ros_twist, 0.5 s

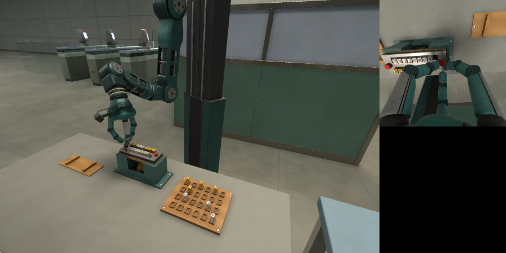R 359 121 136, 0 0 -100, -7 -100 0, 17, tips 0 -17 153, 14 8 152, -14 8 153. Base. Camera 526 756 486, -53 -73 -43, -81 58 2

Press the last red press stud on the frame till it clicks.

twist: {linear: {x: -0.042, y: -0.023, z: 0.080}, angular: {x: 0.00, y: 0.00, z: 0.00}}
gripper: {position: 0.045}
thumb: {thumb_x: 0.000, thumb_y: -0.022, thumb_z: 0.000}
index: {index_x: 0.018, index_y: 0.010, index_z: 0.000}
middle: {middle_x: -0.018, middle_y: 0.010, middle_z: 0.000}
cmd_vel: {linear: {x: 0.000, y: 0.000}, angular: {z: 0.000}}
